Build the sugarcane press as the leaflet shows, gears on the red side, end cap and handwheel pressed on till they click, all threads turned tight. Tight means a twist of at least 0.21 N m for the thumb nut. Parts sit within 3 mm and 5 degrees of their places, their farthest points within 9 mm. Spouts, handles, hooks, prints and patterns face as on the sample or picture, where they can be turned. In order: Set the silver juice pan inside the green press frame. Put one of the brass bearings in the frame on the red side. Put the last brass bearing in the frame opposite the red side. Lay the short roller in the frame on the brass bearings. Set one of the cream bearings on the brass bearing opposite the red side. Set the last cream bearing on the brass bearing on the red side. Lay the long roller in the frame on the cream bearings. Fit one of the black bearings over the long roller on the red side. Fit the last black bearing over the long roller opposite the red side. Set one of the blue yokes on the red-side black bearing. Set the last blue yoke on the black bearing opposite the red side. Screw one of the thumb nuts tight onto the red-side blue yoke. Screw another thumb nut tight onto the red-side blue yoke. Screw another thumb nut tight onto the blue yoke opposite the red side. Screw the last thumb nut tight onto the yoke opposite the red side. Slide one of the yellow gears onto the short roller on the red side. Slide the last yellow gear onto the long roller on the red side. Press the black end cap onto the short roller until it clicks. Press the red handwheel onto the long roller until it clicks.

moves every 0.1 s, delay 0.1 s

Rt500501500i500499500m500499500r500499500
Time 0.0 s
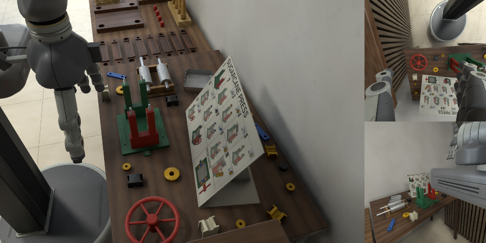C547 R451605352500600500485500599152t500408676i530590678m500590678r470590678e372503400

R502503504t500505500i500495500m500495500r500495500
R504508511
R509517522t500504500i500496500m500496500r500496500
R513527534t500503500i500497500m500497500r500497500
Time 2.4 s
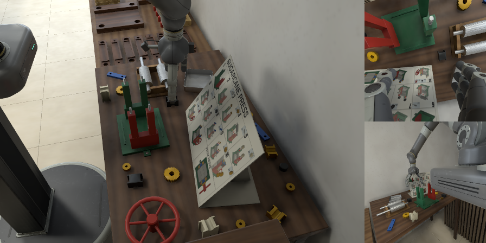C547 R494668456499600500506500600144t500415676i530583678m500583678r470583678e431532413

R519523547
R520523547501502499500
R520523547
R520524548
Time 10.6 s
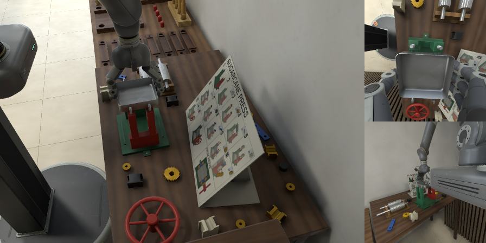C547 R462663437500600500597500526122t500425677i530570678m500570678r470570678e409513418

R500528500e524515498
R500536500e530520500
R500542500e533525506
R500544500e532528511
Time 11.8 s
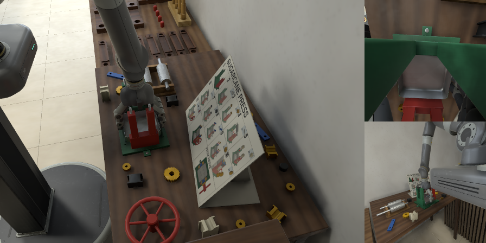C547 R462701437500600500597500526122t500425677i530570678m500570678r470570678e437537426

R500501500
hold
hold
hold
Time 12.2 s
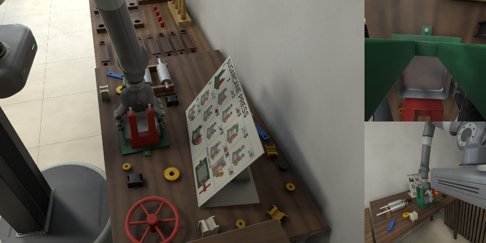C547 R462702437500600500597500526122t500425677i530570678m500570678r470570678e437538426

R500500500t500517502i500490501m500490501r500490501
R500501500t500501500i500500501m500500501r500500501
Rt500499500i500502500m500502500r500502500
Rt500498500i500503500m500503500r500503500
Rt500497500i500503500m500503500r500503500
Rt500493500i500507500m500508500r500508500
R500496500t500494500i500507500
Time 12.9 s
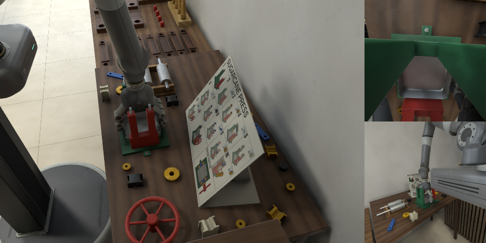C547 R462702437500600500597500526130t500421676i530574679m500574679r470574679e438538426

R500491500t500497500
R499484500
R500477500
R500466500
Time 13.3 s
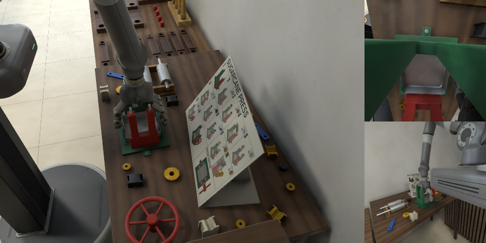C547 R462697437500600500597500526140t500417676i530580678m500580679r470580679e435535425

R500456499
R500451499
R500450500
R500449500
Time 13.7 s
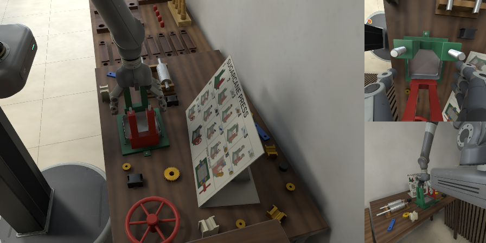C547 R462681437501600500597499526140t500417676i530580678m500580679r470580679e423522420

R500449500
R500449500
R500449500
R500449500
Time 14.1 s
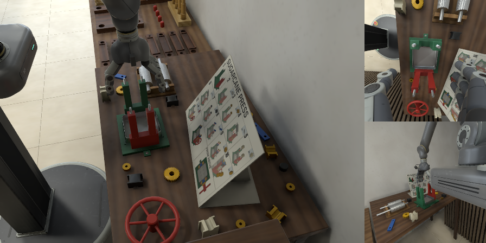C547 R462655437501600500597499526140t500417676i530580678m500580679r470580679e405510418

R500451500
R501458501
R501467500
R501482500
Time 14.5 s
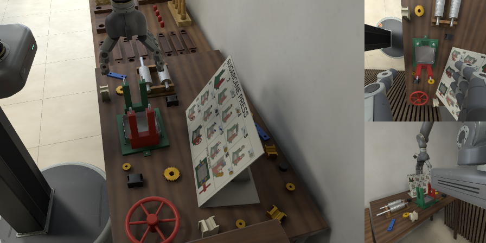C547 R462635437501600500596499526140t500417676i530580678m500580679r470580679e389503420

R501494500
R501499500
R500499500
hold
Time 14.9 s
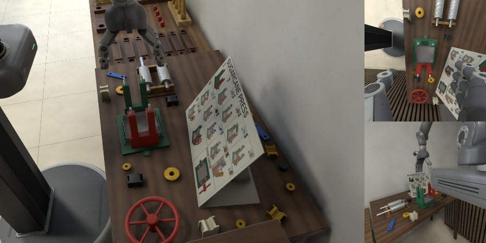C547 R462632437500600500597500526140t500417676i530580678m500580678r470580679e386502421

hold
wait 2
B500500497
B499500491
B498500485
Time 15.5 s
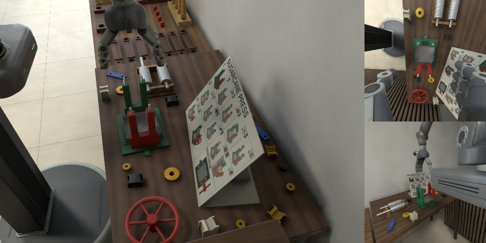C547 R462632437500600500597500526140t500417676i530580678m500580678r470580679e386502421

B497500479
B496500473
R500500499 B495500466
B494500461
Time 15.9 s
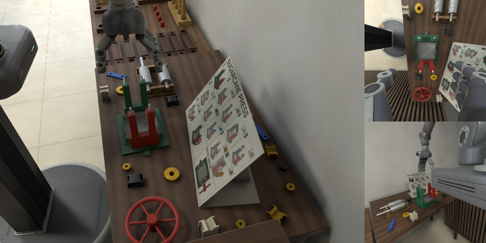C547 R462632430500600500598500520140t500417676i530580678m500580678r470580679e384502418

B493500456
B493500451
B493500446
B492500441
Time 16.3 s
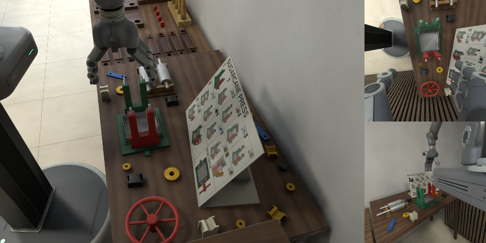C547 R458632414500600500600500507140t500417676i530580678m500580679r470580679e380502413

R500500499 B491501437
B490501433
B489501430
B489501427
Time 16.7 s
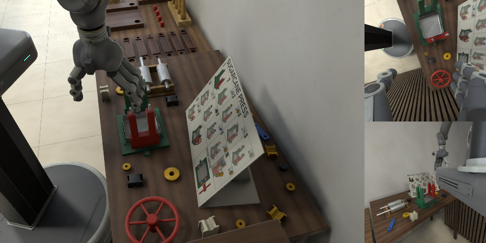C547 R451632391500600500599500488140t500417676i530580678m500580678r470580679e374502406

R500499500 B489501423
B489501421
B488501419
B488501418
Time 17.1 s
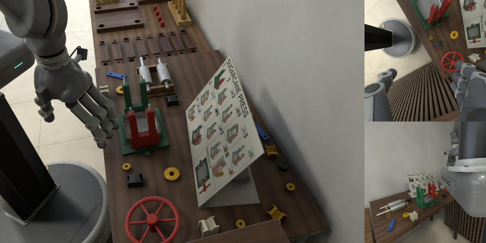C547 R436632367500600500594500465140t500417676i530580678m500580679r470580679e364502400

B488501416
B488501416
B488501416
B488501416
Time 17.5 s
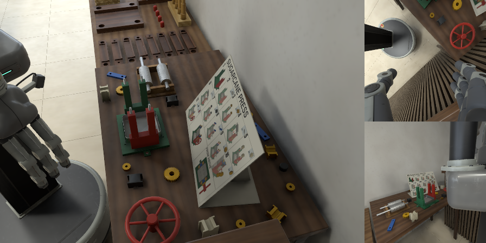C547 R413632346500600500582500442140t500417676i530580678m500580678r470580679e352502395

B488501417
B488501418
B488501420
B489501422
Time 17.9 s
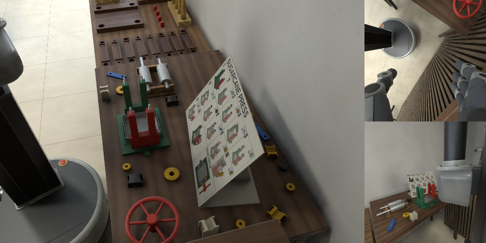C547 R386632331500600500564500423140t500417676i530580678m500580679r470580679e339502394

B489501424
B489501426
B490501430
B491501434
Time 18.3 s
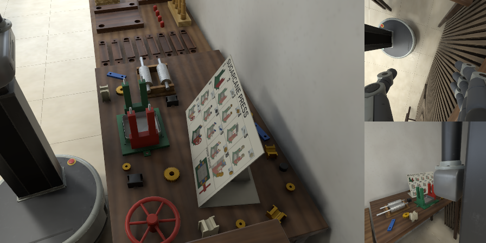C547 R358632324500600500545500410140t500417676i530580678m500580678r470580679e328502396

B491501438
B492501443
B492501447
B493501452
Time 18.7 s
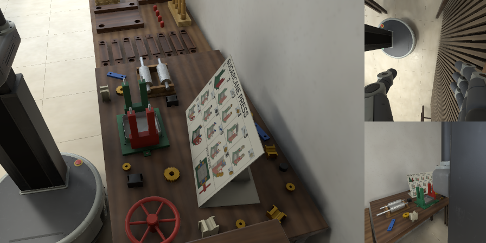C547 R335632323500600500527500404140t500417676i530580678m500580679r470580679e319502400

R501500500 B494501457
B495501463
B495501468
B496501474
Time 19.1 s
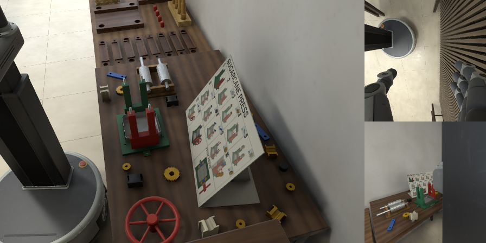C547 R319632325500600500513500401140t500417676i530580678m500580678r470580679e313502403

B497501480
B499501486
R501500500 B499501492
B500501498
